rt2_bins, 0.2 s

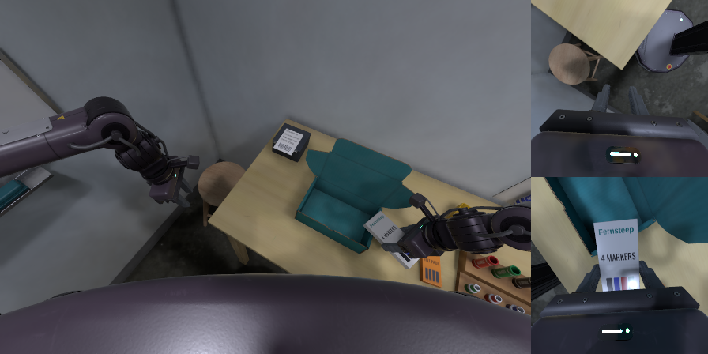R 296 -364 918, 21 15 -97, 59 -81 0, 69. L 400 223 972, 0 -16 -99, -100 -1 0, 34. Base. Head 0 58. Camera 122 -1 1526, 53 0 -85, 0 -100 0

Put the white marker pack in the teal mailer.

0 140 151 128 128 128 158 104 128 128 128 128 128 128 175 128 128 128 128 128
